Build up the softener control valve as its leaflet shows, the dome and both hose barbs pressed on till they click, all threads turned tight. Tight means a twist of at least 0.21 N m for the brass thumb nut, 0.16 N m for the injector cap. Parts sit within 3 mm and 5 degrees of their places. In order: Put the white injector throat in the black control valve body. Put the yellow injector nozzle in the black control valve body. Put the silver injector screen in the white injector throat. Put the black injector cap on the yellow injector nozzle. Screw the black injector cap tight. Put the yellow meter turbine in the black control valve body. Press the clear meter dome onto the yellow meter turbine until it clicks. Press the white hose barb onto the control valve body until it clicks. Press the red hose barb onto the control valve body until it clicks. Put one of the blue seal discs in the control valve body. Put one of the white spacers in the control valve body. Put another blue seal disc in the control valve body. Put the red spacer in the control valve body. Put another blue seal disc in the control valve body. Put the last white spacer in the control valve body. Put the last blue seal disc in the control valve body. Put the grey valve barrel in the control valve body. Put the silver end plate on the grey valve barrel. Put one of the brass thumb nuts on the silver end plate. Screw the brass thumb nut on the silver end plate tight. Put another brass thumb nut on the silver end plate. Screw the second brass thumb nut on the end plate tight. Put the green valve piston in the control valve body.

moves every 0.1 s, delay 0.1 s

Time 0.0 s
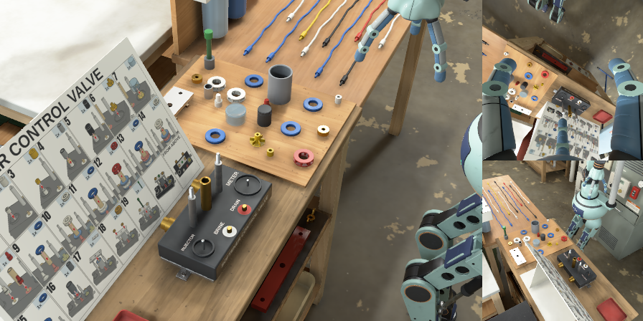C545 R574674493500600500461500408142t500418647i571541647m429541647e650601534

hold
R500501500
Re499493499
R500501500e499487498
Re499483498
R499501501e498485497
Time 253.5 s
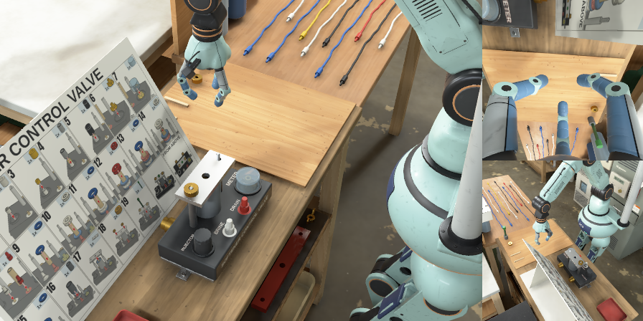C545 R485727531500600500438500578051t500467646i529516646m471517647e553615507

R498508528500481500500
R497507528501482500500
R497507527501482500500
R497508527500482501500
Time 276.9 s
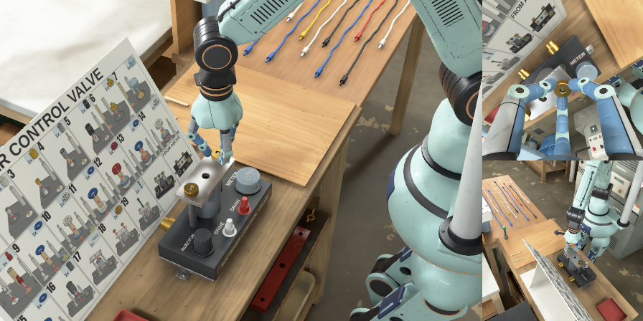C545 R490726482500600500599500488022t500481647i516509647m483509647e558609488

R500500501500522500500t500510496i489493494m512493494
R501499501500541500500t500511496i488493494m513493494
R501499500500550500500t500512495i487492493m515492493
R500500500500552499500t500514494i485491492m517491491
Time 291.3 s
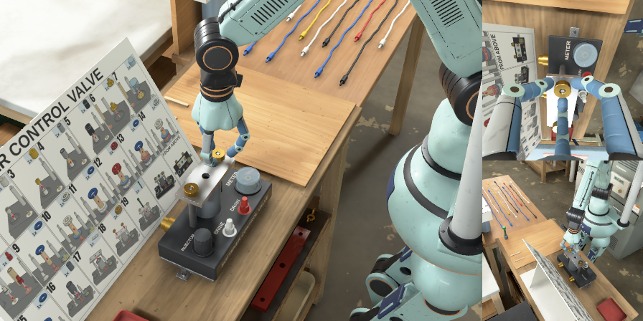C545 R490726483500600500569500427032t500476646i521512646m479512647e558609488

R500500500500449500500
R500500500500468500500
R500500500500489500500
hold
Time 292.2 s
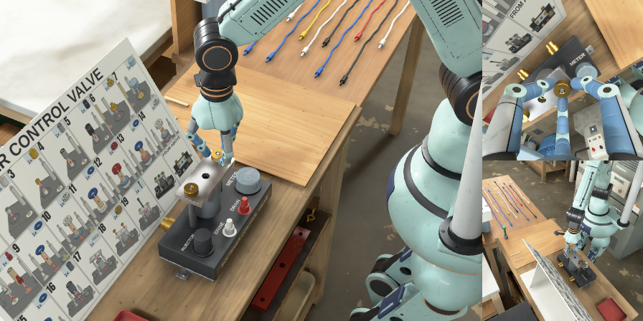C545 R490726483500600500599500488028t500478647i519511647m482511647e558609488

R500500500i495497499
Ri495497500
Rt500506498i495497498m507496497
Rt500513494i488493493m515491492
R500500500500503500500t500515493i485491490m518489490
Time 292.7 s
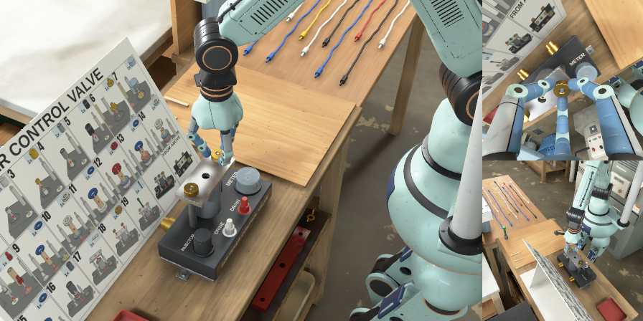C545 R490726483500600500599500488024t500479647i516509647m482510647e558609488

R500500500500521500500m517490491
R500500500500541500500i484492491m517490491
R500499500500550500500t500515493i483492490m518489490
R500499500500551500500t500516492i480491488m519487488
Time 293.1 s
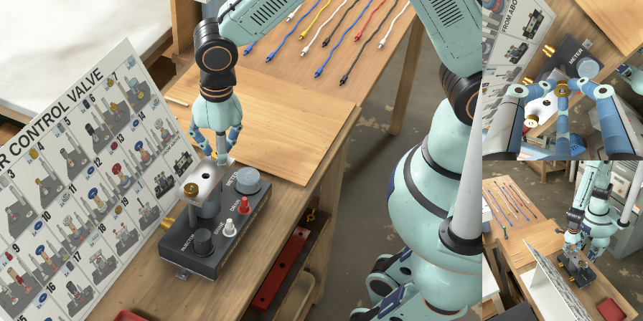C545 R490726482500600500586500450022t500481646i516508646m484510646e558609488

R500500500500551500500t500518492i478489487m521485487
R500499500500552500500t500518491m521485486
R500499500500552499500
R500499500500552499500i478489486
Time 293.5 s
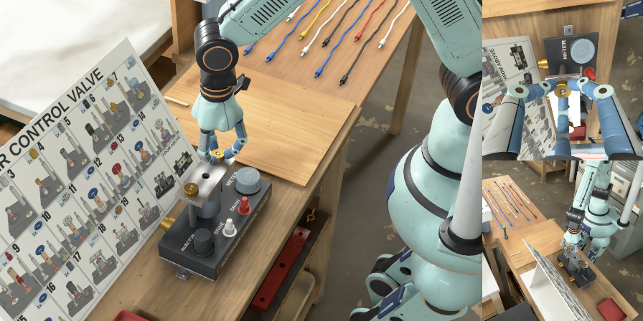C545 R490726482500600500527500404021t500481646i516508646m484510646e558609488

R500499500500552500500
R500499500500552500500
R500499500500551500500
R500499500500552500500
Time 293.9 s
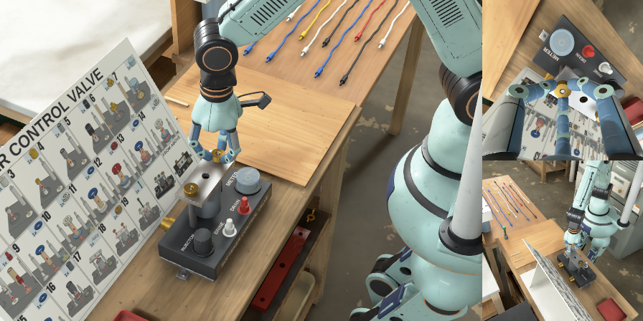C545 R490726482500600500460500408021t500481646i516508646m484510646e558609488

R500499501500551500500i477490486m520484486
R500499501500551500500
R500499501500552500500
R500499501500552500500
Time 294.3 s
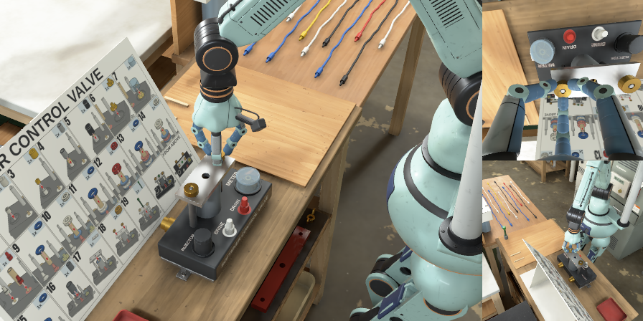C545 R490726482500600500404500471021t500481646i516508646m484510646e558609488

R500499501500552500500
R500499501500552500500
R500499501500552500500
R500499501500552500500
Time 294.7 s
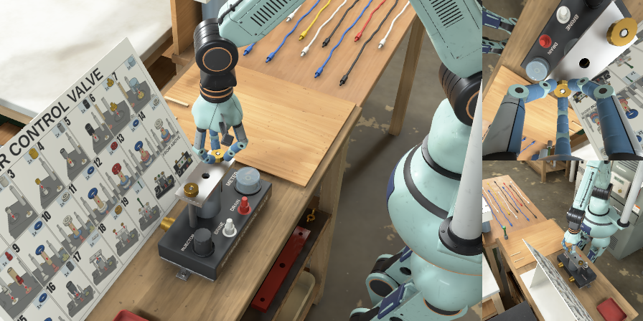C545 R490727482500600500408500538021t500481646i516508646m484510646e558609488

R500499501500552500500
R501499501500550500500
R501499501500542500500
R501499501500533500500
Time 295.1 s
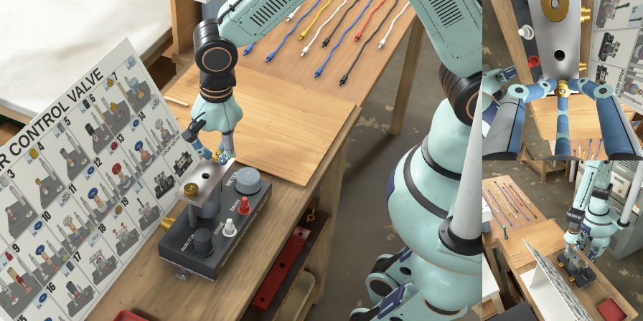C545 R490727482500600500460500592021t500481646i516508646m484510646e558609488

R501499501500529500500i476492486m519484487
R501499501500528500500
R501499500500528500500i475495486m517482487
R501499500500528500500
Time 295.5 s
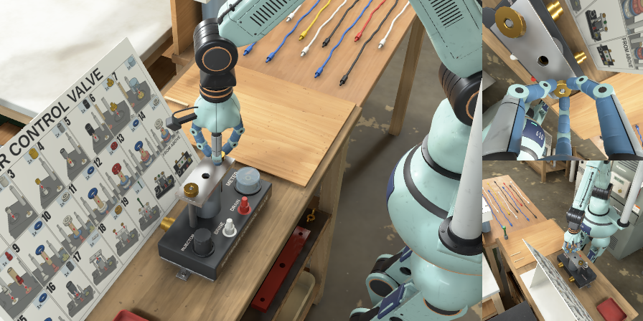C545 R490727482500600500505500600020t500482646i517505646m486512646e558609488

R501499501500528500500t500517492i474497486m516479487
R501499500500528499500
R501499500500528499500i473499486m515477487
R501499500500529500500
